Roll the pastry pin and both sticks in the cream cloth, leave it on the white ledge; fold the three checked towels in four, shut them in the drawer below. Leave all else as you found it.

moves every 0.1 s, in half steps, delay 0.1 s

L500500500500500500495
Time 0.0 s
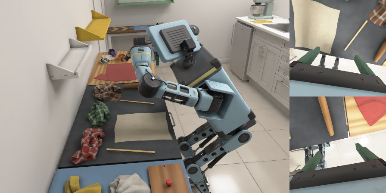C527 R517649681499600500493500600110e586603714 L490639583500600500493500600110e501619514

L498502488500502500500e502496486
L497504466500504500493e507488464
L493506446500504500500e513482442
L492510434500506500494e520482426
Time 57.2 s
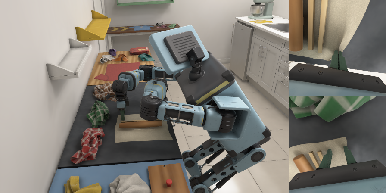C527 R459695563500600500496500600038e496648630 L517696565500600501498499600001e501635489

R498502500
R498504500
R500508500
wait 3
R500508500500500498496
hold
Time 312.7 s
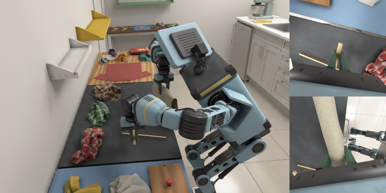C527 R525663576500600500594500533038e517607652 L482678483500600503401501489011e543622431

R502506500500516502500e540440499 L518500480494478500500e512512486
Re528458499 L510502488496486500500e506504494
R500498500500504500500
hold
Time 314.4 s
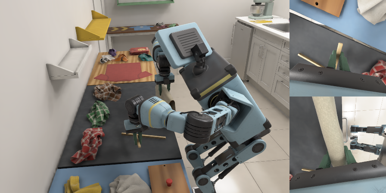C527 R525664576500600500597500524038e522598652 L485679480500600500403500476011e544623429

R494518498
R490524498
R488526498498498500500
R486524496
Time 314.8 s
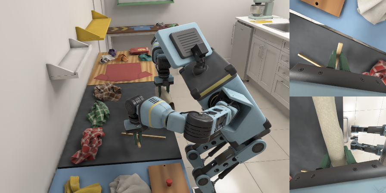C527 R523668576500600500597500524038e520601651 L485679480500600500403500476011e544623429

R484522496
R480520496
R478520495e482526496
R476520495e480530496
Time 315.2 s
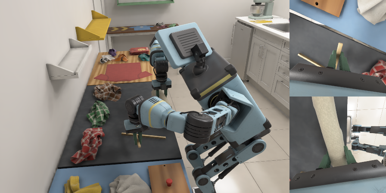C527 R520673575500600500597500525038e517605650 L485679479500600500403500476011e544623429

R476520493e486520494
R476520493
R474520493
R474518493 L500498500
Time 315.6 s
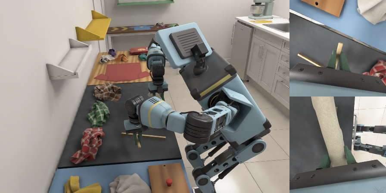C527 R514678573500600500597500525038e514609649 L485679480500600500403500476011e544623429

R474518493
R476518495
R476520495
R474520493
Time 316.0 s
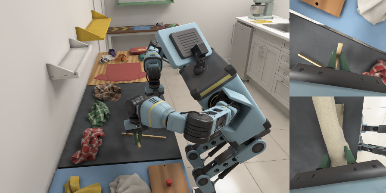C527 R508682572500600499597500525038e512612647 L485679479500600500403500476011e544623429

R476520493
R474520493
R476520493
R476520495
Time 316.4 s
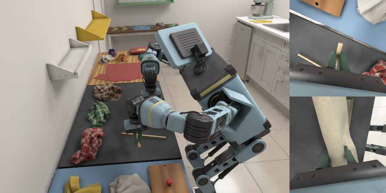C527 R503687570501600499597500525038e510616645 L485678480500600500403500476011e544623429

R476518495
R478518493
R480516494
R480514496e496502490
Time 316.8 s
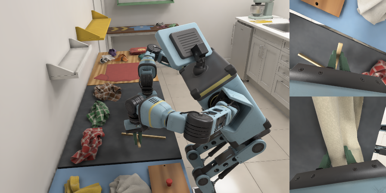C527 R498691569501600499597500525038e508619643 L485679480500600500403500476011e544623429

R482512498
R486508498
R490508498
R494504498
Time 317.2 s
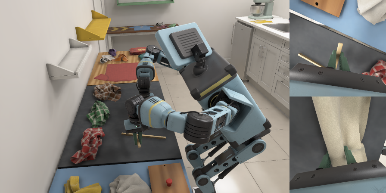C527 R494694569500600499597500525038e507620642 L485679480500600500403500476011e544623429

hold
hold
hold
R500502500502500500510
R500504500502500500508
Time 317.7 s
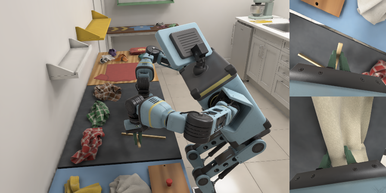C527 R494695568500600499597500525041e507620641 L485679480500600500403500476011e544623429

hold
R500502500500500500506
hold
R500500500
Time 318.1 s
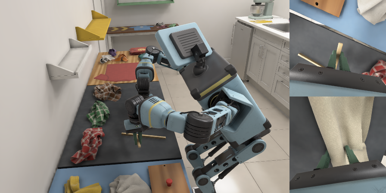C527 R494695568500600500597500525052e507620641 L485679480500600500403500476011e544623429

hold
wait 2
R500488500 L502500502
R500472500 L504500504
R500460500 L506500506
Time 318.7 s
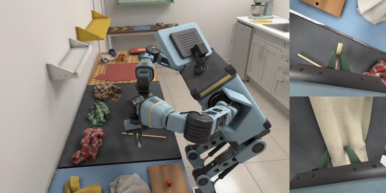C527 R494692568500600500597500525052e507619641 L485679480500600500403500476011e545623429

R500454500500500500503 L508500510
R500454502500498500500 L510500512
R498452504500494500500 L512500516
R490452516500484500500 L519498524
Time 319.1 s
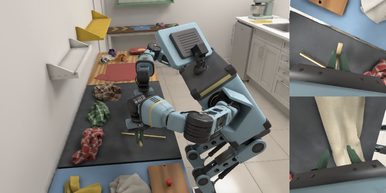C527 R493680569500600500596500529055e509615643 L488679483500600500403500476011e544623430

R481450528500476500500 L527498535
R471450543500472498500e517488532 L535500545
R463450555500470498500 L541500553
R460454561500472498500 L543498557e486502510
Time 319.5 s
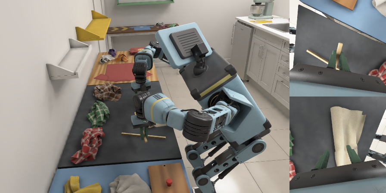C527 R487671578500600499589500546055e513613650 L495679492500600500403500476011e543622431

R460460561500472500500 L542498561e480504513
R463470557502470500500 L539502559e478496519
R467478555502470500500 L535500555e477488525
R469484553500472500500 L531500557e475486527
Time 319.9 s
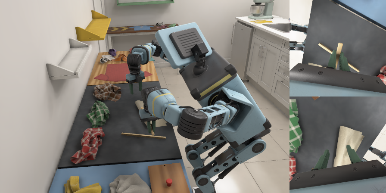C527 R479663591500600499576501565055e516613658 L504679505500600500403500476011e539621435

R469486553500472498500 L529502559e471486535
R469488555502470498500 L528504561e471484537
R471490555502470500500 L528504561
R473490553500472500500 L526504561
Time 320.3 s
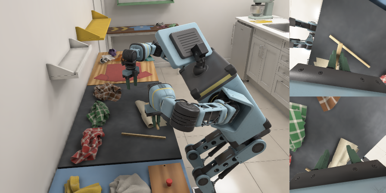C527 R472661603500600500559500580055e518616663 L510679518500600499403500476011e532617444

R473492551500472500500 L525506559
R475492545500470500500 L521506553
R481494540500470498500 L517504546
R485496530500472498500 L513504536
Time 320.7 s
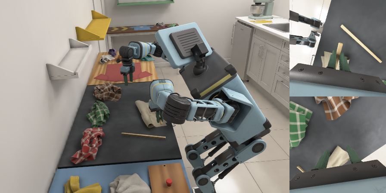C527 R467659613500600499540501592055e520618666 L515681530500600499403500476011e526616453

R489498522500474500500 L509502526
R494500512502484500500 L504502512
R498500502502494500500 L502500504
R500500498
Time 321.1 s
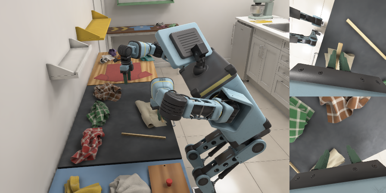C527 R465659616500600500528500596055e520619667 L517681533500600500403500476011e524615457

hold
L498502498
L494510496498500500500
L488518496494500498500e494500510
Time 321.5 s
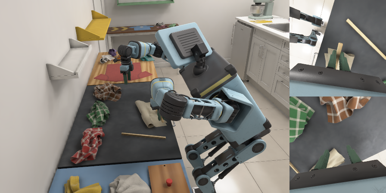C527 R465659616500600500528500596055e520619667 L516683533500600498403500476011e524616457

L484522496492500498500
L482524494492500498500
L484524494492500498500
L488518494494500500500
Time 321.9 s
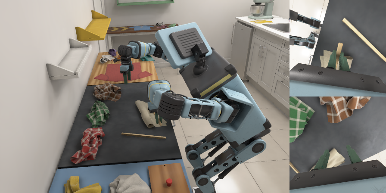C527 R465659616500600500528500596055e520619667 L512688531502600492403500476011e522617460

L492510496496500500500
hold
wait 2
L502502500
L502506502
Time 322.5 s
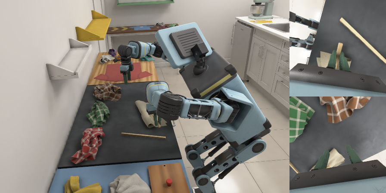C527 R465659616500600500528500596055e520619667 L511688531502600491403500476011e521618460

L500508502
L500510500
L500512500
L500512500
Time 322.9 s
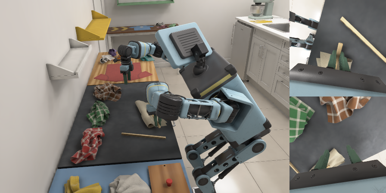C527 R465659616500600500528500596055e520619667 L512690531502600491403500476011e520619461

L500510500
L502510500
L502510502
L500508502
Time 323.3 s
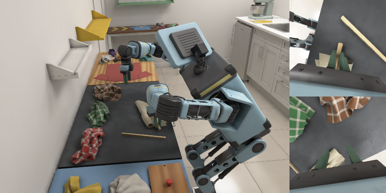C527 R465659616500600500528500596055e520619667 L512693531502600491403500476011e520620461

hold
hold
L492500498
L486500496
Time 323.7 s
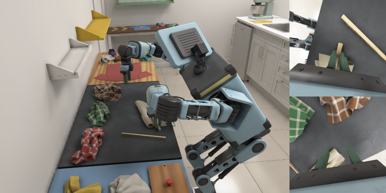C527 R465659616500600500528500596055e520619667 L512694532502600491403500476011e520621461

L484500496
L484500498
L484500498
L484500498
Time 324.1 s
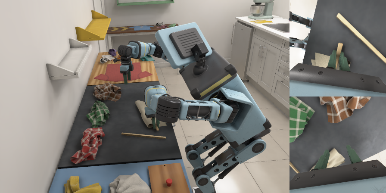C527 R465659616500600500528500596055e520619667 L508694531502600491403500476011e520622461

L482500496
L482500496
L484500496
L484500498e500496504
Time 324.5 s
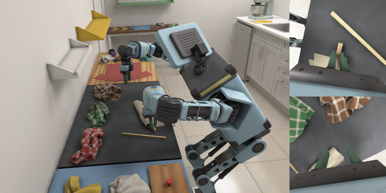C527 R465659616500600500528500596055e520619667 L504694530502600491403500476011e519622460

L484500498
L484500498
L484500496
L484500496
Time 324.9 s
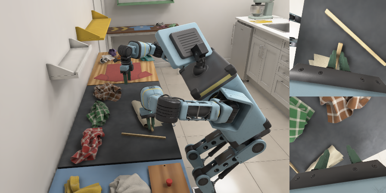C527 R465659616500600500528500596055e520619667 L500694529502600491403500476011e519622461

L482500498
L482500498
L484500498
L484500496
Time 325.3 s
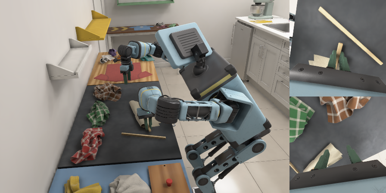C527 R465659616500600500528500596055e520619667 L497694529502600491403500476011e519623461

L484500496
L484500498
hold
L496500500
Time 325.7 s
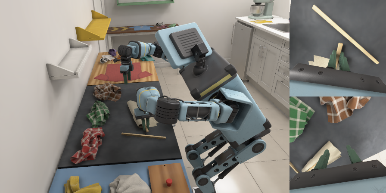C527 R465659616500600500528500596055e520619667 L494694528502600491403500476011e519624461

hold
hold
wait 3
L502498500
L502486500
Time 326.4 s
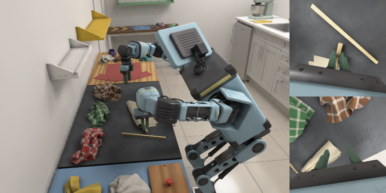C527 R465659616500600500528500596055e520619667 L494694528502600491403500476011e519623461

L504474500
L504468502
L504468502
L496472498
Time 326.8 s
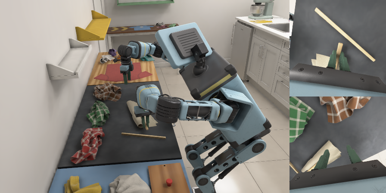C527 R465659616500600500528500596055e520619667 L494688528502600491403500476011e520621461

L486478494
L476484493e502490504
L468488493
L464492493
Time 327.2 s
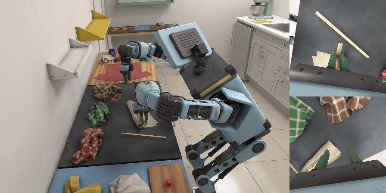C527 R465659616500600500528500596055e520619667 L491683527502600491403500476011e520619461

L464498493
L464506495
L464512497
L470516497
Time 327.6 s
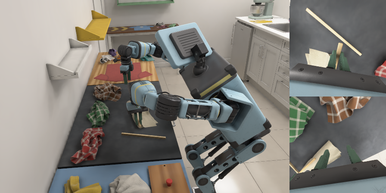C527 R465659616500600500528500596055e520619667 L483683526503600492403500476011e519621463

L480518498
L490524500
L498532500
L500534500
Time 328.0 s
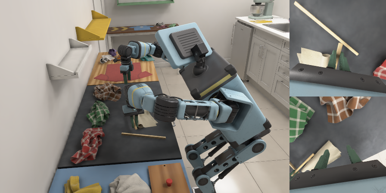C527 R465659616500600500528500596055e520619667 L479688526502600491403500476011e517624464

L500528500
L500516500
hold
hold
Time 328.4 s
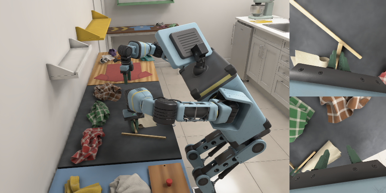C527 R465659616500600500528500596055e520619667 L479693526502600491403500476011e517626464

hold
L508500502
L516500504
L520500506
L520498506e502486504
